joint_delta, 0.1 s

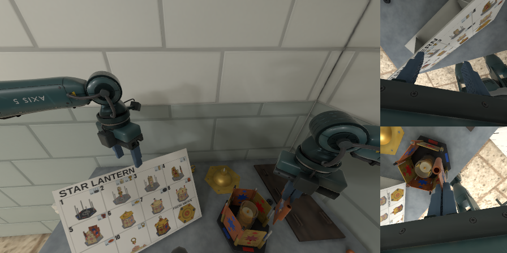R joints 92 78 -82 138 -83 96 100, 300 -280 279, 1 0 -100, -64 -77 -1, 1. L joints 113 42 -100 110 -72 90 -145, 414 157 333, 0 1 -100, -52 -85 -1, 68. Torso joints 490. Base. Camera 119 -6 620, 85 -6 -53, -7 -100 0

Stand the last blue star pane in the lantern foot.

R479506488498477483490499 B500500500
